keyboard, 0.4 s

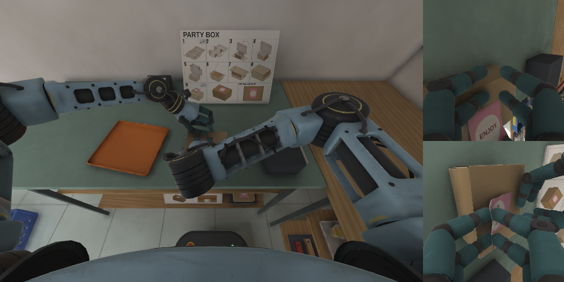R -23 416 260, 5 74 67, 4 -68 74, 0, tips 19 -8 127, 19 4 127, -19 5 127, -19 -7 127. L -14 423 367, 65 76 4, 76 -64 -9, 13, tips 18 15 131, 19 -15 131, -19 -13 130, -19 15 131. Base. Head 0 54. Camera 512, 0 81 58, 100 0 0

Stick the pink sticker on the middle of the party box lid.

R> s1 z8 thumb 0 -9 4 index 0 14 7 middle 0 14 7 ring 0 -14 6 L> middle 0 -2 0
